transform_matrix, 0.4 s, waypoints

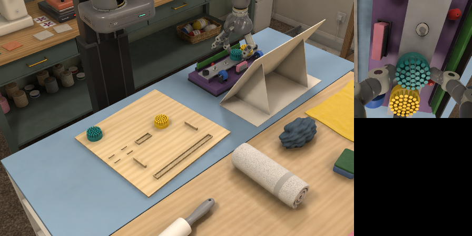R 471 368 953, -2 0 -100, -96 -29 2, 46, tips 0 -36 175, 30 99 175, 0 33 178, -30 100 175. Base. Camera 1562 -632 1808, -65 41 -64, 56 83 -4
matrix: 0.292 -0.956 -0.024 0.471 -0.956 -0.293 0.000 0.368 -0.007 0.023 -1.000 0.953; gripper: 0.046; thumb: 0.000 -0.036 0.175; index: 0.030 0.099 0.175; middle: 0.000 0.033 0.178; ring: -0.030 0.100 0.175
base: 0.000 0.000 0.000

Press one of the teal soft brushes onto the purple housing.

matrix: 0.292 -0.956 -0.023 0.470 -0.956 -0.292 0.000 0.368 -0.007 0.022 -1.000 0.942; gripper: 0.030; thumb: 0.000 -0.008 0.166; index: 0.030 0.097 0.175; middle: 0.000 -0.008 0.160; ring: -0.030 0.100 0.174
